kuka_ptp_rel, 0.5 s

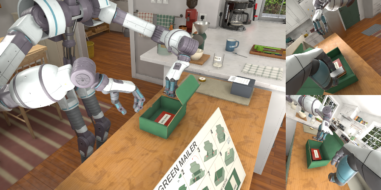R joints 29 64 -14 118 80 -59 -15, 597 -313 202, 15 12 -98, 69 70 19, 30, tips 21 33 153, 30 83 154, 6 84 154. L joints 69 33 -61 93 89 -72 -41, 658 5 128, -1 -1 -100, 1 100 -1, 21, tips 21 -34 153, 29 -76 155, 6 -76 154. Torso joints 552. Base. Camera 1015 -936 725, -42 74 -52, 88 48 -2

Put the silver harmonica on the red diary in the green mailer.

R: PTP_REL {A1 0.00, A2 -0.07, A3 -0.13, A4 0.01, A5 -0.13, A6 -0.03, A7 0.07}
R: GRIP(30.1)
L: PTP_REL {A1 0.83, A2 -5.02, A3 -1.56, A4 -2.97, A5 -1.52, A6 0.49, A7 0.78}
L: GRIP(6.5)
